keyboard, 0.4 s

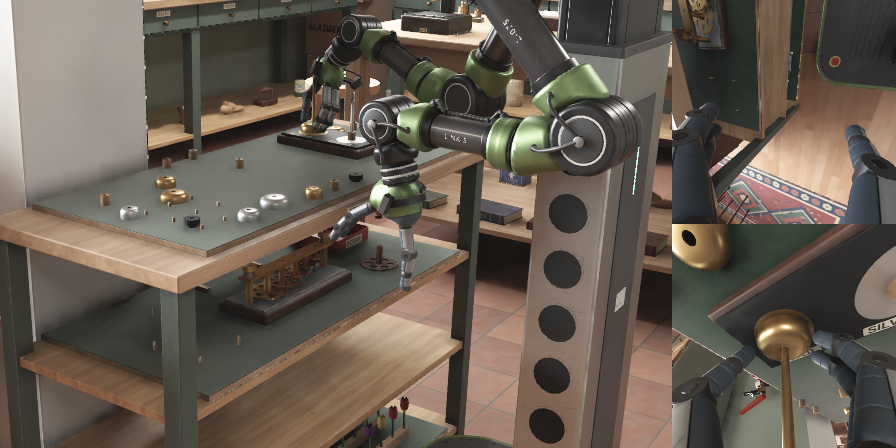R -41 500 2282, -31 94 -16, 48 0 -88, 60, tips 0 -39 145, 12 38 146, -12 37 147. L 75 573 1581, -31 92 23, 74 39 -55, 126, tips 0 75 145, 12 -74 147, -12 -74 147. Base. Camera 565, 1 31 95, 100 -3 0

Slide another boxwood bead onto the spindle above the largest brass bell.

R> d9 r18 w8 l1 x22 thumb 0 13 0 index 0 -13 0 middle 0 -13 0
